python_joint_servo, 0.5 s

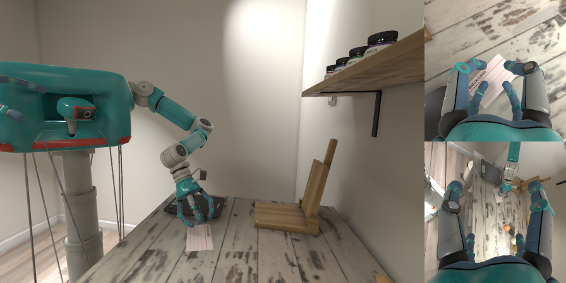R joints 52 33 -23 99 100 -86 49, 437 -63 1270, -15 79 -59, 98 21 4, 126, tips 0 -73 123, 72 0 123, 0 72 123, -72 0 123. L joints 32 51 -55 103 21 -69 -146, 503 322 966, 55 15 -82, 76 -49 42, 43, tips 0 29 123, 28 0 123, 0 -28 123, -29 0 123. Torso joints 648. Camera 983 69 1273, -84 52 -14, 52 85 0
right.servo_j([0.916, 0.581, -0.409, 1.728, 1.740, -1.500, 0.848])
right.gripper.move(0.126)
right.move_thumb(0.000, -0.073, 0.123)
right.move_index(0.072, 0.000, 0.123)
right.move_middle(0.000, 0.072, 0.123)
right.move_ring(-0.072, 0.000, 0.123)
left.servo_j([0.565, 0.896, -0.964, 1.794, 0.375, -1.207, -2.546])
left.gripper.move(0.043)
left.move_thumb(0.000, 0.029, 0.123)
left.move_index(0.028, 0.000, 0.123)
left.move_middle(0.000, -0.028, 0.123)
left.move_ring(-0.029, 0.000, 0.123)
torso.move(0.648)

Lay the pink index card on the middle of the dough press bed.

left.servo_j([0.545, 0.882, -0.979, 1.748, 0.348, -1.158, -2.539])
left.gripper.move(0.044)
left.move_index(0.029, 0.000, 0.123)
